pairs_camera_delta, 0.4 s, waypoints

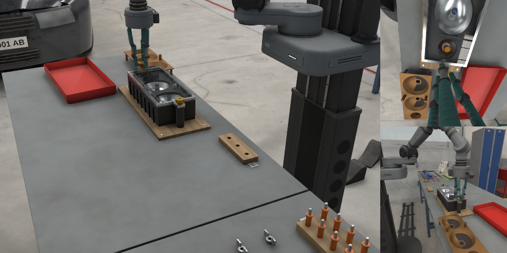R -183 -245 1599, 0 88 48, -22 47 -85, 30. Base. Camera 667, 0 -88 -48

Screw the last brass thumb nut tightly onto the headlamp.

position x=+0 y=-7 z=-4 rotation rx=+0.0 ry=-8.5 rz=-4.6 | base forward=+0 left=+1 turn_left=+0.0
